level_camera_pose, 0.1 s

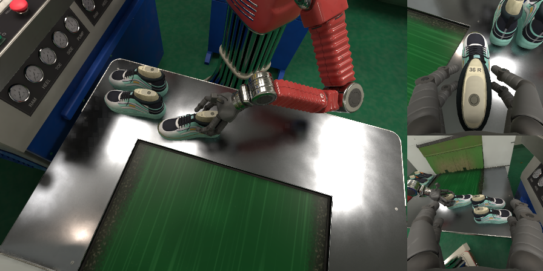R -153 432 666, -5 49 -87, -98 17 14, 126, tips 18 -74 147, 18 74 147, -18 74 147, -18 -74 147. L 24 676 351, -68 73 -5, -8 0 100, 57, tips 18 36 147, 18 -37 147, -18 -38 147, -18 38 147. Camera 753, 4 92 40, 100 -4 0
R462608417495549413402517514126t500500500i500500500m500500500r500500500 L506669338432573495492500600057t500500500i500500500m500500500r500500500

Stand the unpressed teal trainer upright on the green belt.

L506669338432573494492500600043t500492500i500509500m500500501r500500501
